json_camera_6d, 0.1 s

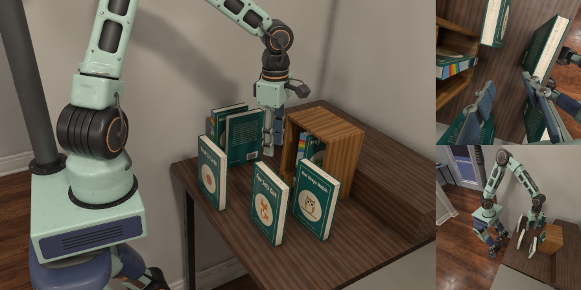R 147 -6 1016, 5 86 50, -49 46 -74, 52. Base. Camera 752, 2 -85 -53
{"arm": {"position": [0.147, -0.006, 1.016], "rotation": [0.869, 0.210, -0.447, -0.491, 0.459, -0.740], "gripper": 0.052}, "base": [0.000, 0.000, 0.000]}

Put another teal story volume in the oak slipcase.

{"arm": {"position": [0.127, 0.002, 0.988], "rotation": [0.650, 0.385, -0.655, -0.760, 0.334, -0.558], "gripper": 0.052}, "base": [0.000, 0.000, 0.000]}
